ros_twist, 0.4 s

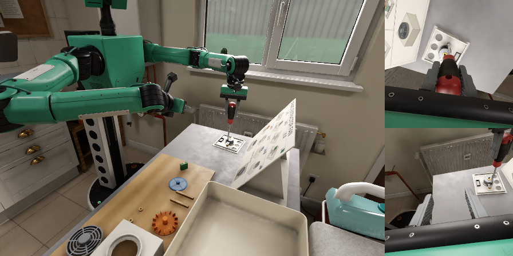R 539 -219 234, 11 88 -46, 99 -12 1, 56. L 724 -72 185, 0 0 -100, -100 -5 0, 33. Base. Camera 810 -886 525, -28 84 -47, 94 33 3

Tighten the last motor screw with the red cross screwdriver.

right_twist: {linear: {x: 0.000, y: 0.000, z: 0.000}, angular: {x: 0.00, y: 0.00, z: 0.00}}
right_gripper: {position: 0.056}
left_twist: {linear: {x: 0.000, y: -0.002, z: 0.001}, angular: {x: 0.00, y: 0.00, z: 2.09}}
left_gripper: {position: 0.000}
cmd_vel: {linear: {x: 0.000, y: 0.000}, angular: {z: 0.000}}
